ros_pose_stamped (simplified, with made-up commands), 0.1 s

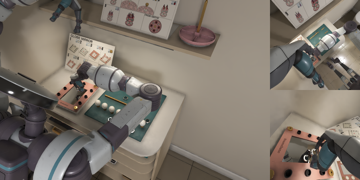R 626 232 67, -1 -1 -100, 36 93 -1, 15, tips 25 33 134, 26 80 135, 8 56 79. L 575 154 588, -68 0 -74, -71 27 65, 119, tips 21 14 152, 30 -130 154, 6 -130 154. Base. Camera -89 -512 1017, 65 28 -70, 42 -91 3
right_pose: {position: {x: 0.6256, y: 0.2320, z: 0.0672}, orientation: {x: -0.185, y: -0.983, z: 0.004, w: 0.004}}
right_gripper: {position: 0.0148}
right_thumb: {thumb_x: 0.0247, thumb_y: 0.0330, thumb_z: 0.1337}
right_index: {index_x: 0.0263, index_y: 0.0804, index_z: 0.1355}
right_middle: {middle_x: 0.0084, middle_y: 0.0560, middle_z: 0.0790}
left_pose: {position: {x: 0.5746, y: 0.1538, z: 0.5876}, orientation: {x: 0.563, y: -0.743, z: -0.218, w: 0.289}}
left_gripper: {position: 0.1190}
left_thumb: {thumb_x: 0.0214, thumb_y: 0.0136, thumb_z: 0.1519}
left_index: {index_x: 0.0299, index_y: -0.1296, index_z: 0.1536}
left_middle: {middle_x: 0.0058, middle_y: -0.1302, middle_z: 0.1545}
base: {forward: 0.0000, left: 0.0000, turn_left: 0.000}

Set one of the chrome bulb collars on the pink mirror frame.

right_pose: {position: {x: 0.6506, y: 0.2812, z: 0.0692}, orientation: {x: -0.186, y: -0.983, z: 0.000, w: 0.000}}
right_gripper: {position: 0.0000}
right_thumb: {thumb_x: 0.0247, thumb_y: 0.0371, thumb_z: 0.1310}
right_index: {index_x: 0.0273, index_y: 0.0741, index_z: 0.1328}
right_middle: {middle_x: 0.0084, middle_y: 0.0561, middle_z: 0.0791}
left_pose: {position: {x: 0.5744, y: 0.1538, z: 0.5876}, orientation: {x: 0.563, y: -0.743, z: -0.217, w: 0.290}}
base: {forward: 0.0002, left: -0.0001, turn_left: 0.000}
